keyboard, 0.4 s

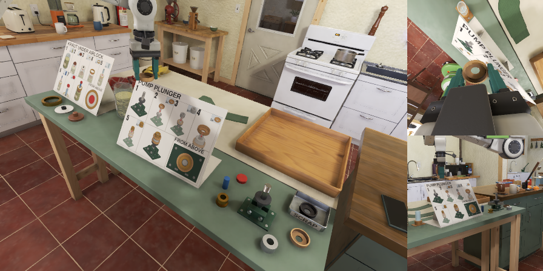R -180 297 765, 0 100 0, 90 0 44, 56. Base. Camera 609, 6 58 81, 99 -11 0

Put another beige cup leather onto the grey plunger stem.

> x10 B 0 0 -13.2
